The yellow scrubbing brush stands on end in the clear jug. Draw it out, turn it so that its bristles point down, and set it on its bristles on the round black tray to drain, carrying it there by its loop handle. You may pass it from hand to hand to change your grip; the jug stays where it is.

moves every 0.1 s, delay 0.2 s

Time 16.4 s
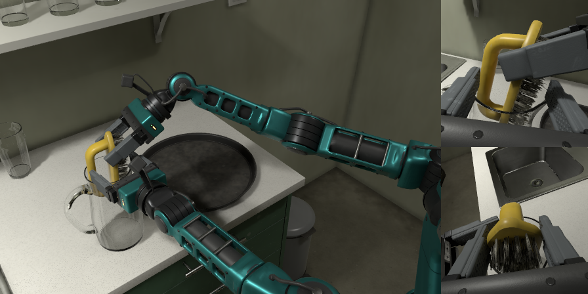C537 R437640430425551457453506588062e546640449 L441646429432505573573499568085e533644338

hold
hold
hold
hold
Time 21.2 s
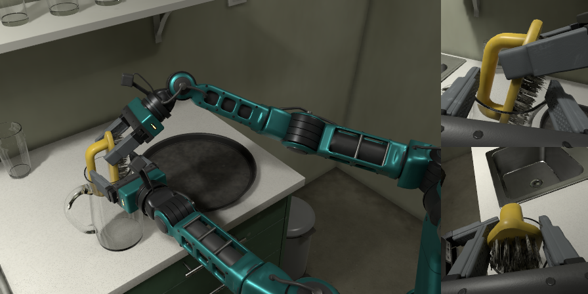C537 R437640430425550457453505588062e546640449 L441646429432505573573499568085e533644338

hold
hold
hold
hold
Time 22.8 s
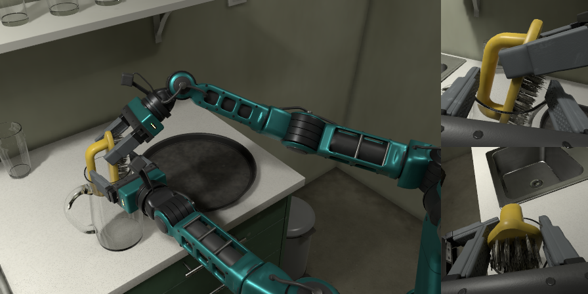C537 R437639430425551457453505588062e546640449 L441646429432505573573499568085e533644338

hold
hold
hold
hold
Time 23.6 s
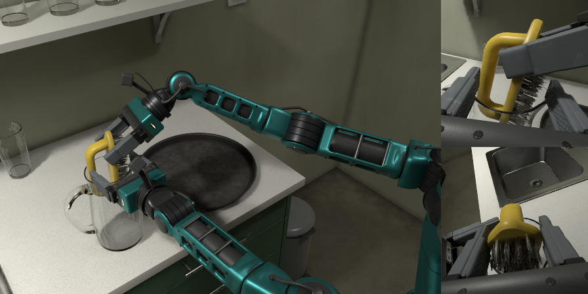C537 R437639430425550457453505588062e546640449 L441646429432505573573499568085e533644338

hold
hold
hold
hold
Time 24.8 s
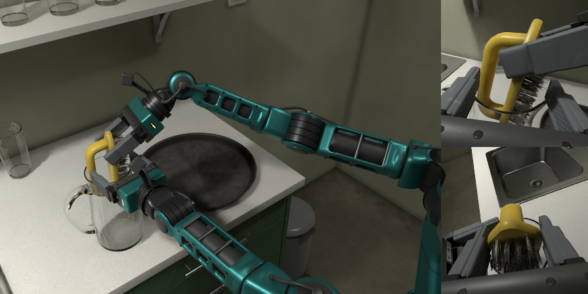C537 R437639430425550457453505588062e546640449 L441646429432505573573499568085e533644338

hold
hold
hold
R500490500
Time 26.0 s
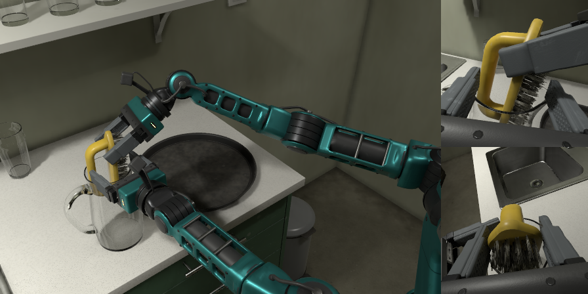C537 R437639430425551457453506588062e546639449 L441646429432505573573499568085e533644338

hold
hold
hold
hold
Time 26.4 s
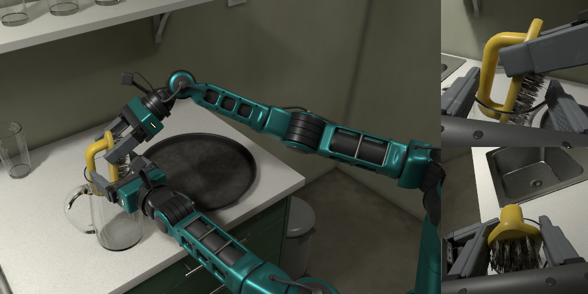C537 R437639430425551457453505588062e546639449 L441646429432505573573499568085e533644338

hold
hold
hold
hold
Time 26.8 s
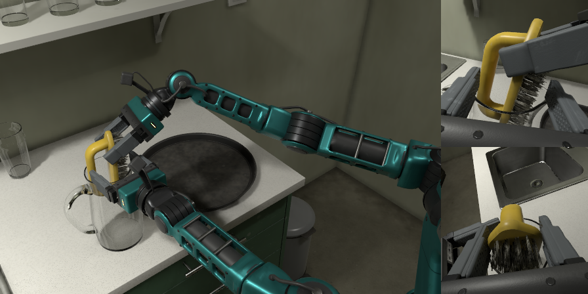C537 R437639430425551457453505588062e546639449 L441646429432505573573499568085e533644338

R500490500
hold
hold
hold
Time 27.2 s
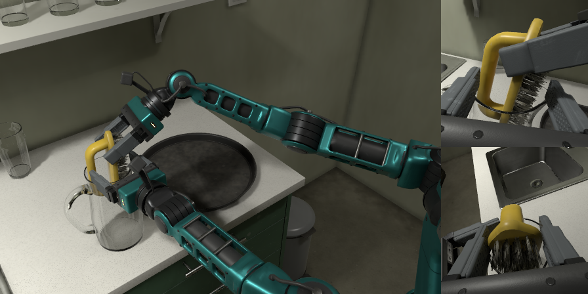C537 R437639430425551457453506588062e546639449 L441646429432505573573499568085e533644338

hold
hold
hold
hold
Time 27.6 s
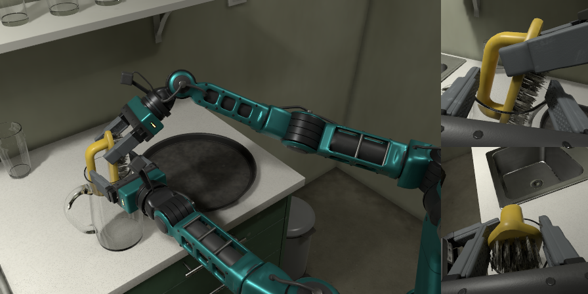C537 R437639430425551457453506588062e546639449 L441646429432505573573499568085e533644338

hold
hold
hold
hold
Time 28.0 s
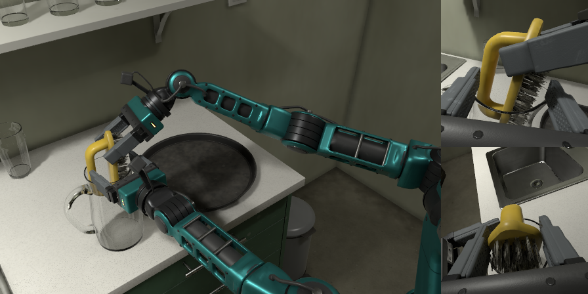C537 R437639430425551457453505588062e546639449 L441646429432505573573499568085e533644338

hold
hold
hold
hold
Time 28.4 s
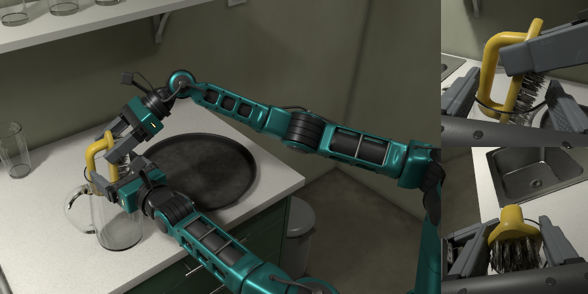C537 R437639430425551457453505588062e546639449 L441646429432505573573499568085e533644338

R500490500
hold
hold
hold
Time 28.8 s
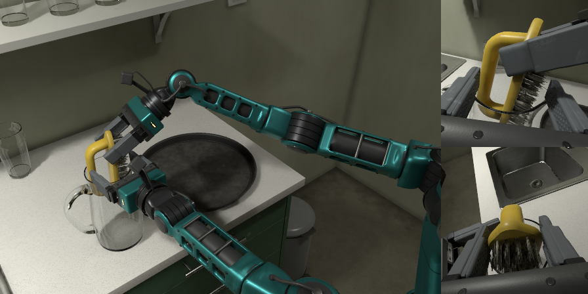C537 R437639430425551457453506588062e546639449 L441646429432505573573499568085e533644338

hold
hold
hold
hold
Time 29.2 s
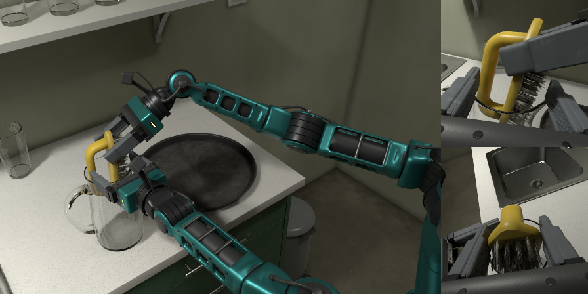C537 R437639430425551457453506588062e546639449 L441646429432505573573499568085e533644338

hold
hold
hold
R500490500
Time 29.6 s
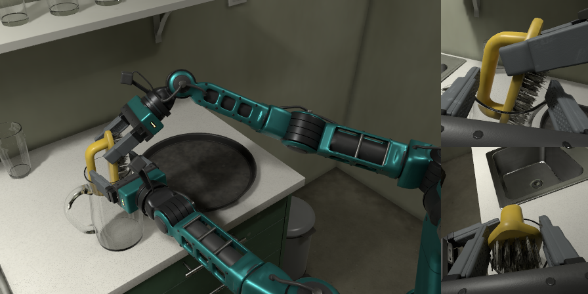C537 R437638430425551457453506588062e546639449 L441646429432505573573499568085e533644338

hold
hold
hold
R500491500
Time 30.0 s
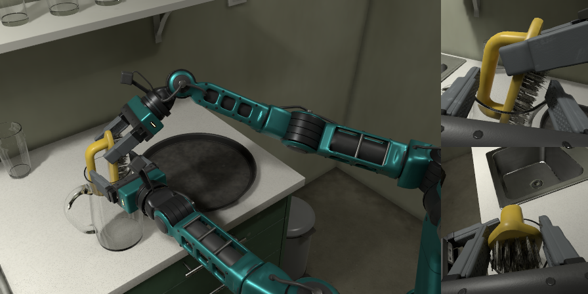C537 R437638430425551457453506588062e546639449 L441646429432505573573499568085e533644338

hold
R500492500
hold
R499493500
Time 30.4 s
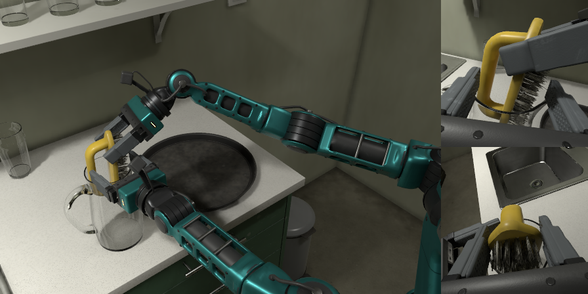C537 R437638430425551457453505588062e546639449 L441646429432505573573499568085e533644338

hold
hold
hold
hold
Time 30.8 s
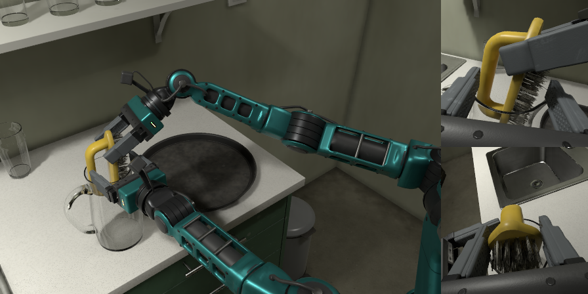C537 R437638430425551457453505588062e546639449 L441646429432505573573499568085e533644338

hold
hold
hold
hold
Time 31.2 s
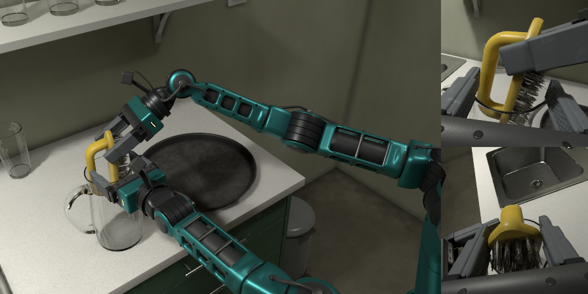C537 R437638430425550457453506588062e546639449 L441646429432505573573499568085e533644338

hold
hold
hold
hold
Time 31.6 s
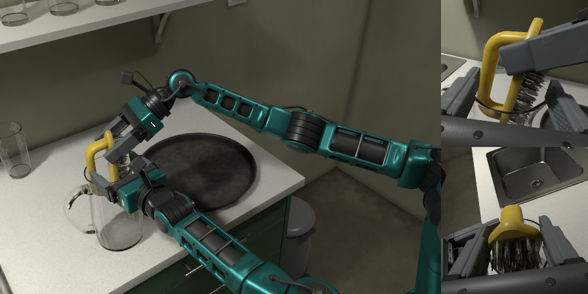C537 R437638430425550457453506588062e546639449 L441646429432505573573499568085e533644338

hold
hold
R500493500
hold
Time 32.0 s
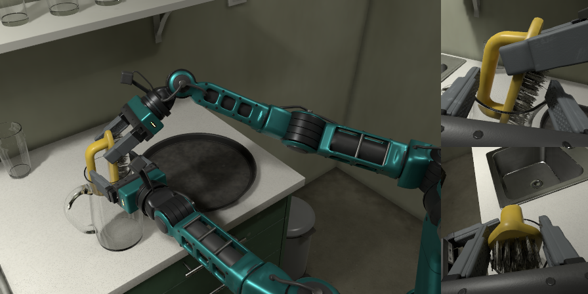C537 R437638430425550457453506588062e546639449 L441646429432505573573499568085e533644338

hold
hold
hold
hold
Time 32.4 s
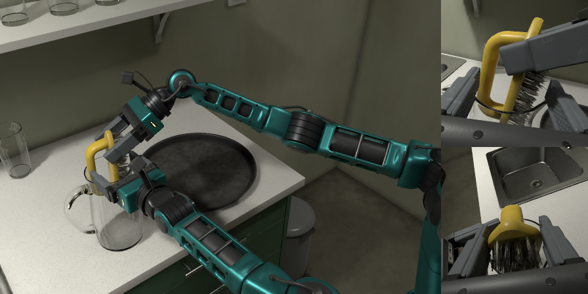C537 R437638430425550457453505588062e546639449 L441646429432505573573499568085e533644338

hold
hold
hold
hold
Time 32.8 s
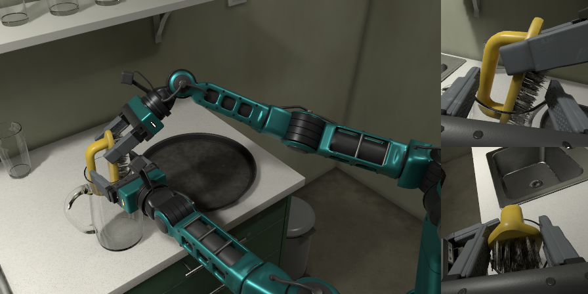C537 R437638430425550457453505588062e546639449 L441646429432505573573499568085e533644338

hold
R499492500
hold
hold
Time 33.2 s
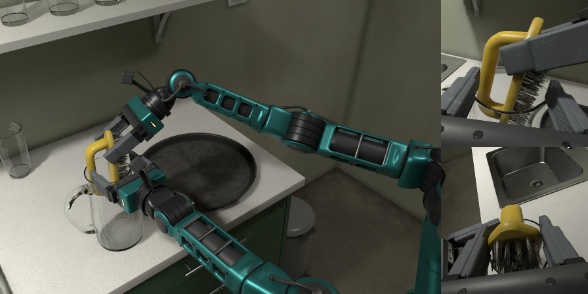C537 R437638430425550457453505588062e546639449 L441646429432505573573499568085e533644338

hold
hold
hold
hold
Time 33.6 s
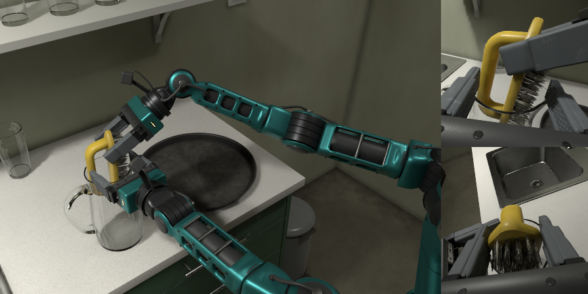C537 R437638430425550457453505588062e546639449 L441646429432505573573499568085e533644338

hold
hold
hold
hold
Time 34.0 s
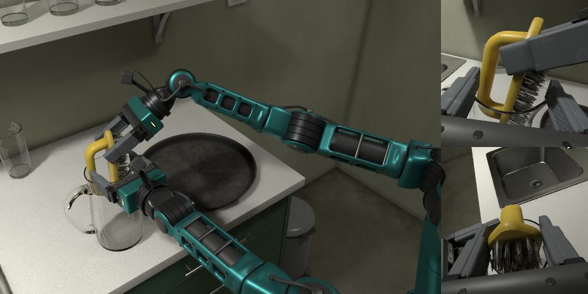C537 R437638430425550457453505588062e546639449 L441646429432505573573499568085e533644338

hold
hold
hold
hold
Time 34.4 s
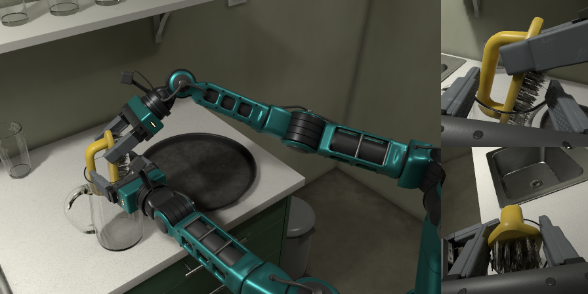C537 R437638430425550457453505588062e546639449 L441646429432505573573499568085e533644338

hold
hold
hold
hold
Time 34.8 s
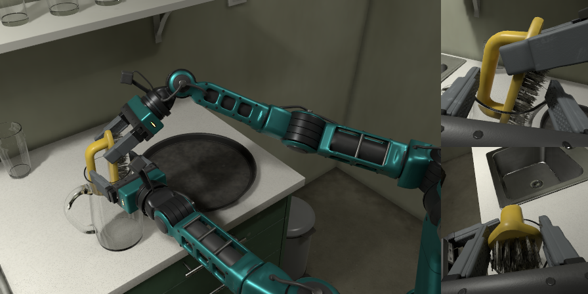C537 R437638430425550457453505588062e546639449 L441646429432505573573499568085e533644338

hold
hold
hold
hold
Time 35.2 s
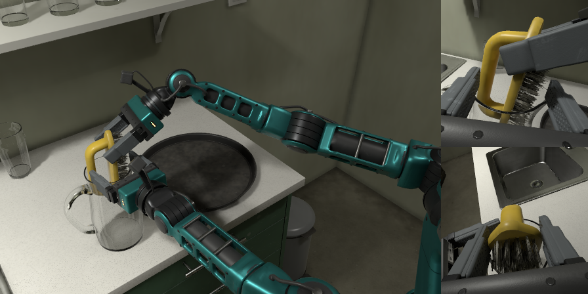C537 R437638430425550457453505588062e546639449 L441646429432505573573499568085e533644338

R500493500499499501500
hold
hold
hold
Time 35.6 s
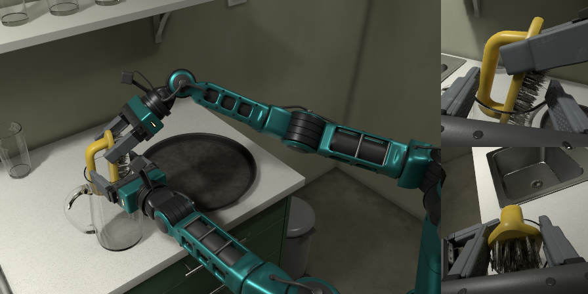C537 R437638430425550457453506588062e546639449 L441646429432505573573499569085e533644339

hold
hold
hold
hold
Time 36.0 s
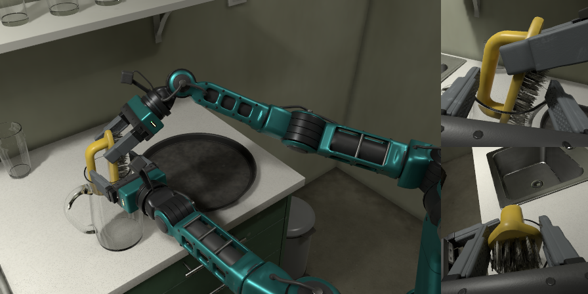C537 R437638430425550457453505588062e546639448 L441646429432505573573499569085e533644339

hold
hold
hold
hold
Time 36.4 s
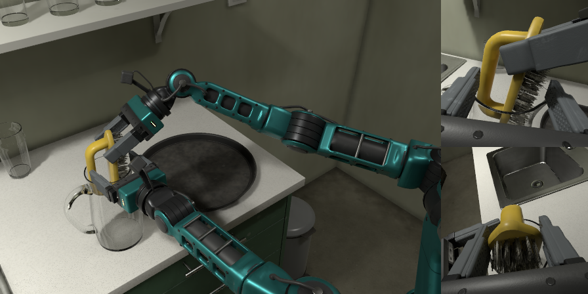C537 R437638430425550457453505588062e546639448 L441646429432505573573499569085e533644339

hold
hold
hold
hold
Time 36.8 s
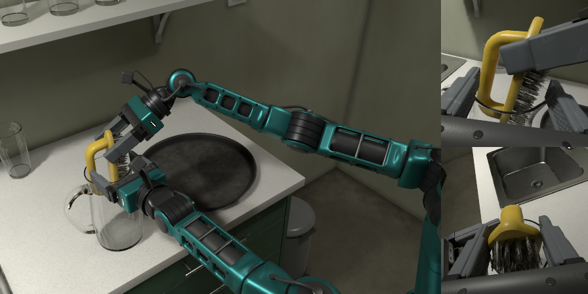C537 R437638430425550457453505588062e546639448 L441646429432505573573499569085e533644339

hold
hold
hold
hold
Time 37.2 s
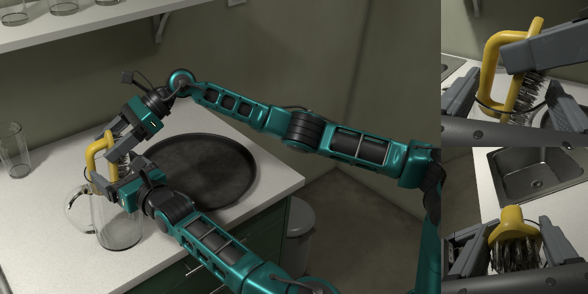C537 R437638430425550457453505588062e546639448 L441646429432505573573499569085e533644339

hold
R500492500
hold
hold
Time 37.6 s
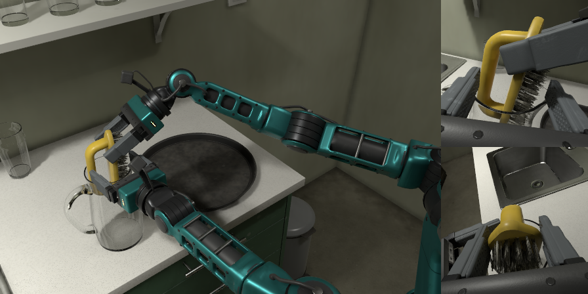C537 R437638430425550457453506588062e546638448 L441646429432505573573499569085e533644339

hold
hold
hold
hold
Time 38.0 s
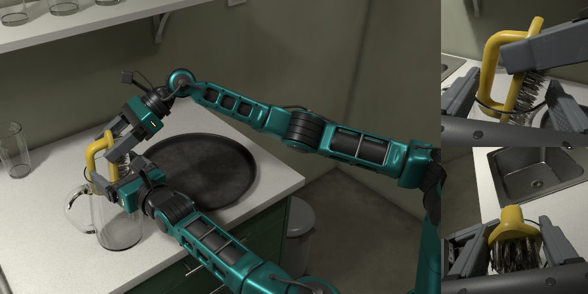C537 R437638430425550457453506588062e546638448 L441646429432505573573499569085e533644339

hold
hold
hold
hold
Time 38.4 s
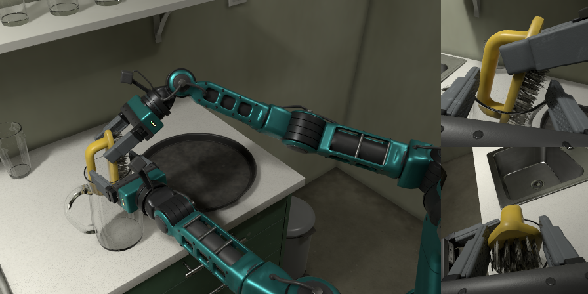C537 R437638430425550457453506588062e546638448 L441646429432505573573499569085e533644339

hold
hold
hold
hold
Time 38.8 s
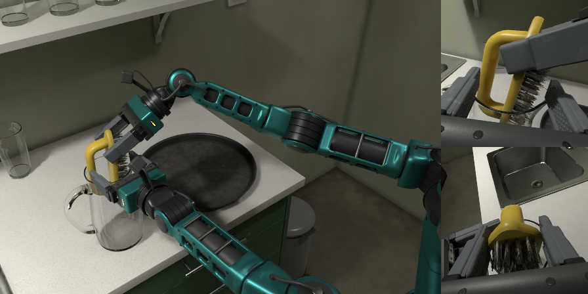C537 R437638430425550457453506588062e546638448 L441646429432505573573499569085e533644339

hold
hold
hold
hold
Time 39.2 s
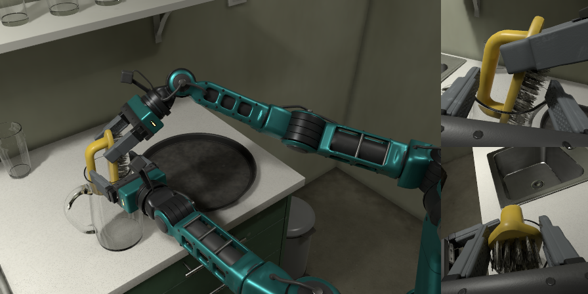C537 R437638430425550457453506588062e546638448 L441646429432505573573499569085e533644339

hold
hold
hold
hold
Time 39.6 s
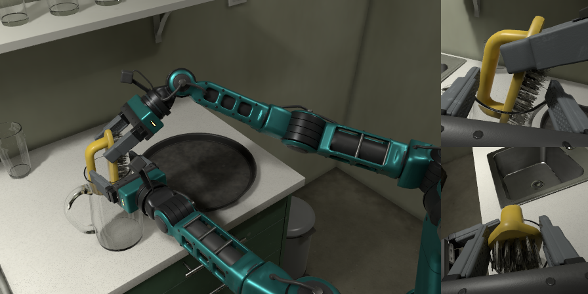C537 R437638430425550457453506588062e546638448 L441646429432505573573499569085e533644339

hold
hold
R500493500500499501500
hold
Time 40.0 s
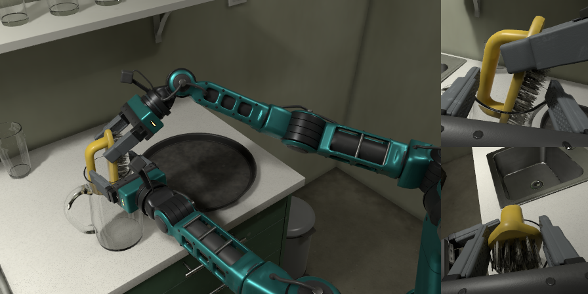C537 R437638430425550457453506588062e546638448 L441646429431505573573499569085e533644339

hold
hold
hold
hold
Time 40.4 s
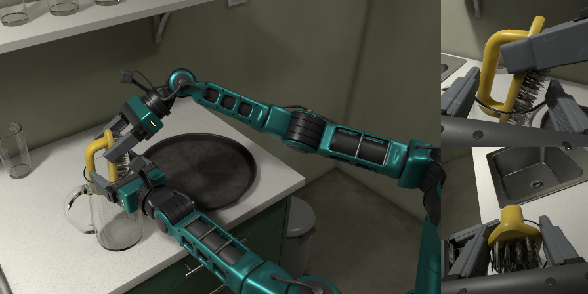C537 R437638430425550457453505588062e546638448 L441646429431505572572499569085e533644339

hold
hold
hold
hold
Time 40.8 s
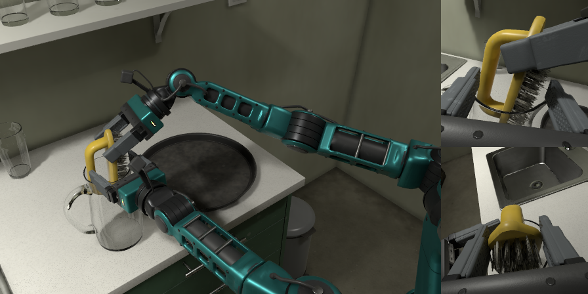C537 R437638430425550457453505588062e546638448 L441646429431505572572499569085e533644339

hold
hold
hold
hold
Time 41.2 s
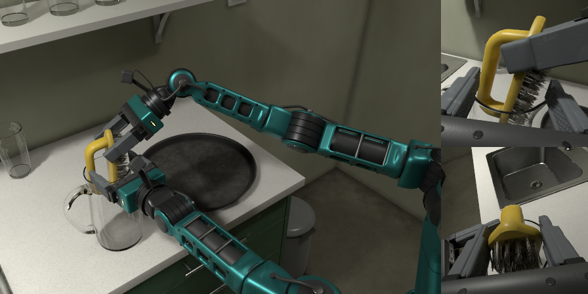C537 R437638430425550457453505588062e546638449 L441646429431505572572499569085e533644339

hold
hold
hold
hold
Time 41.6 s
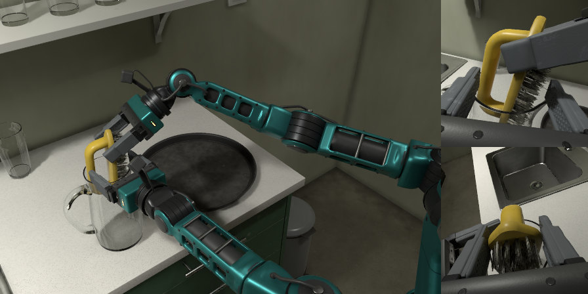C537 R437637430425550457453505588062e546639449 L441646429431505572572499569085e533644339

hold
hold
hold
R500494500
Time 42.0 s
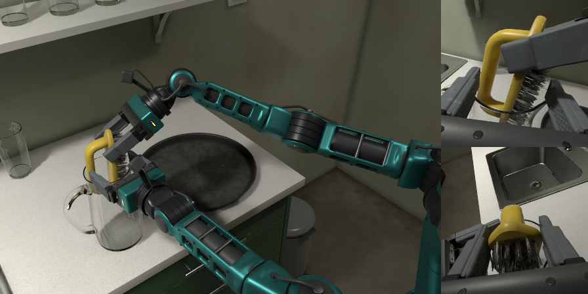C537 R437637430425550457453505588062e546639449 L441646429431505572572499569085e533644339

hold
hold
hold
hold
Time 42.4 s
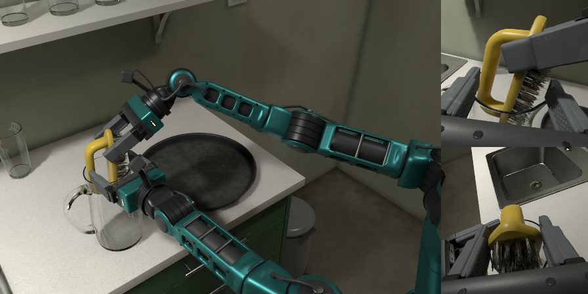C537 R437637430425550458453505588062e546638449 L441646429431505572572499569085e533644339

hold
hold
R500494500
hold
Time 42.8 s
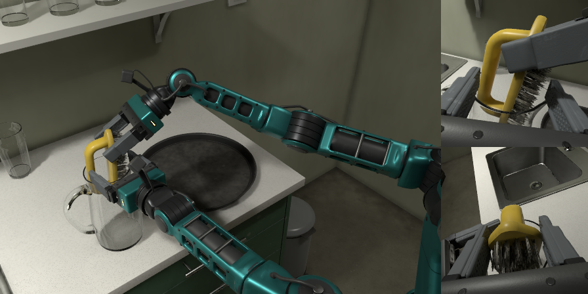C537 R437637430424550458453505588062e546638449 L441646429431505572572499569085e533644339

hold
hold
hold
hold
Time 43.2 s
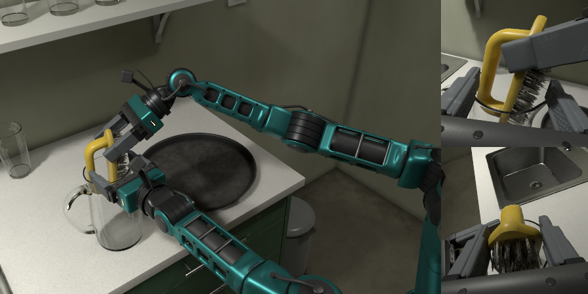C537 R437637430424550458453505588062e546638448 L441646429431505572572499569085e533644340

hold
hold
hold
R500494500
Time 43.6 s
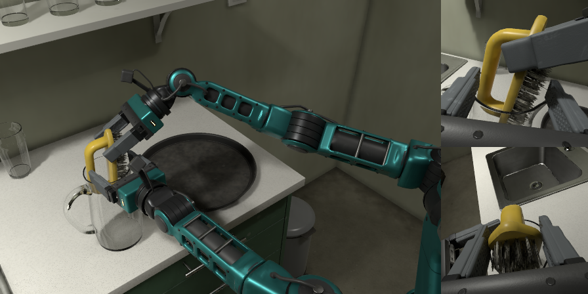C537 R437637430424550458454505588062e546638448 L441646429431505572572499569085e533644340

hold
hold
hold
hold
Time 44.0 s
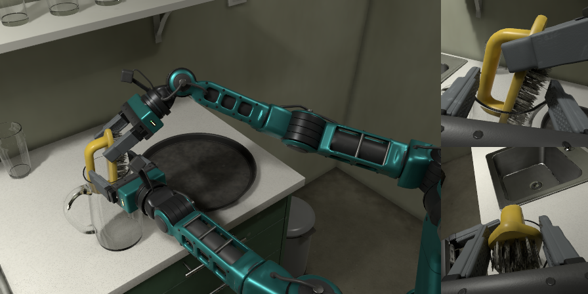C537 R437637430425550458453505588062e546638448 L441646429431505572572499569085e533644340

hold
hold
hold
hold
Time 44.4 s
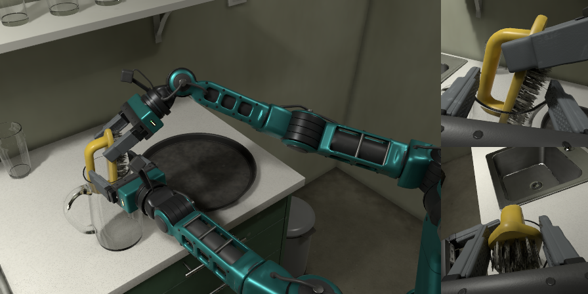C537 R437637430424550458453505588062e546638448 L441646429431505572572499569085e533644340

hold
R500494500
hold
hold
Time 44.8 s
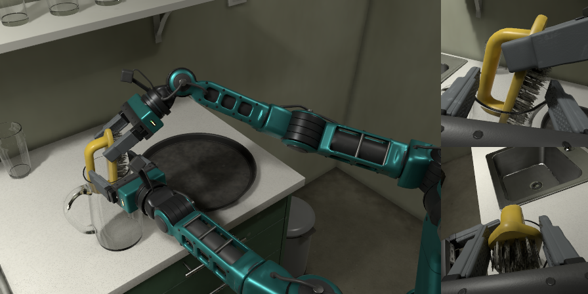C537 R437637430425550458453505588062e546638448 L441646429431505572572499569085e533644340

R500493500
hold
R500493500499499501500
hold
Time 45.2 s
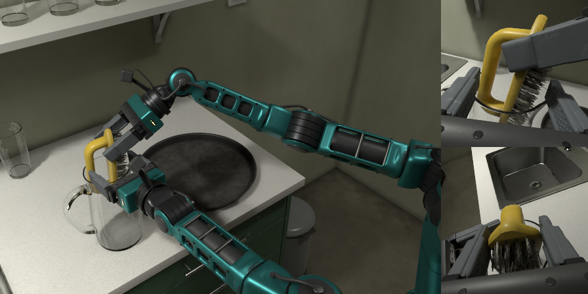C537 R437637430425550457453505588062e546638448 L441646429431505572572499569085e533644340

hold
hold
hold
hold
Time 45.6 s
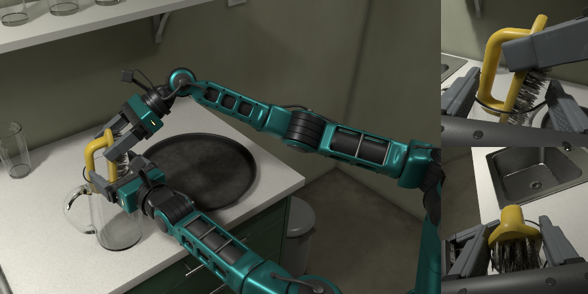C537 R437637430424550458454505588062e546638448 L441646428431505572572499569085e533644339

hold
hold
hold
hold
